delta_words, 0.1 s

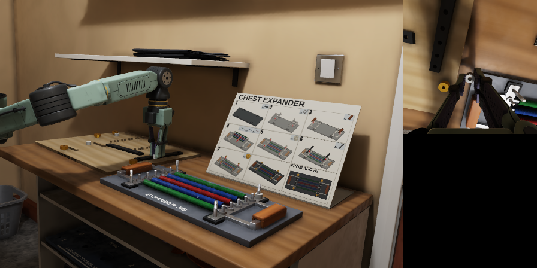R -136 292 1195, 0 100 1, 87 1 -50, 18. Base. Camera 354, 1 19 98, 100 -5 0

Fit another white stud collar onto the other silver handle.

R right 24 up 12 near 47 tipnear 1 cw 4 close 9
